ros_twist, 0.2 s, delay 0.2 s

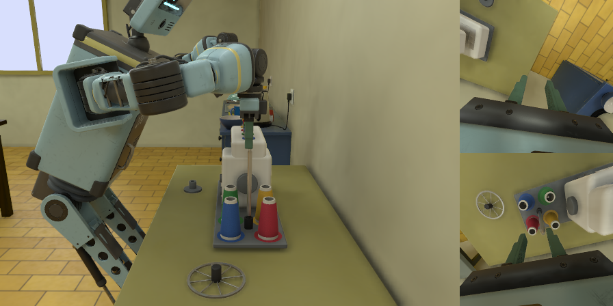R 455 -275 279, 0 0 -100, 6 100 0, 40. L 396 402 347, 0 0 -100, -22 98 0, 38. Base. Camera 395 -1240 517, 1 96 -27, 100 -1 0

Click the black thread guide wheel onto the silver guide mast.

right_twist: {linear: {x: -0.069, y: -0.192, z: -0.127}, angular: {x: 0.00, y: 0.01, z: -0.18}}
right_gripper: {position: 0.040}
left_twist: {linear: {x: 0.000, y: 0.000, z: 0.000}, angular: {x: 0.00, y: 0.00, z: 0.00}}
left_gripper: {position: 0.038}
cmd_vel: {linear: {x: 0.000, y: 0.000}, angular: {z: 0.00}}
